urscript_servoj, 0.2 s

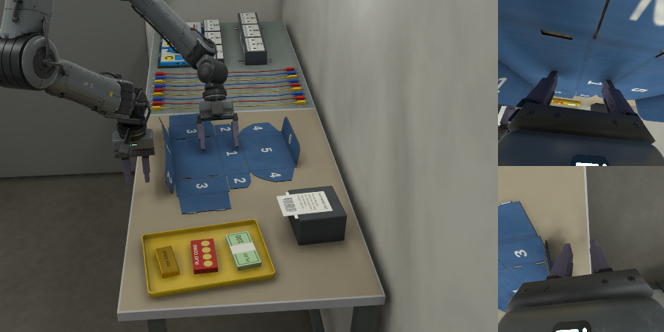R joints -18 37 -53 98 -12 -58 -22, 116 -184 59, 0 -1 -100, -100 -6 0, 34. L joints 5 -2 -7 43 -45 -31 -50, 333 9 21, 3 -63 -78, 100 5 0, 84. Torso joints 700. Base. Camera 254 -1438 913, 9 83 -56, 99 -11 0
servoj([-0.3070, 0.6518, -0.9274, 1.7146, -0.2024, -1.0086, -0.3853]) # right
rq_move(163) # right
servoj([0.0956, -0.0375, -0.1214, 0.7458, -0.7816, -0.5489, -0.8787]) # left
rq_move(26) # left
set_torso([0.700])
set_base([0.000, 0.000, 0.0000])

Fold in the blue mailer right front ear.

servoj([-0.2669, 0.6123, -0.9126, 1.6166, -0.2355, -0.9526, -0.3973]) # right
servoj([0.1006, -0.0365, -0.1303, 0.7195, -0.7561, -0.5402, -0.8977]) # left
rq_move(25) # left
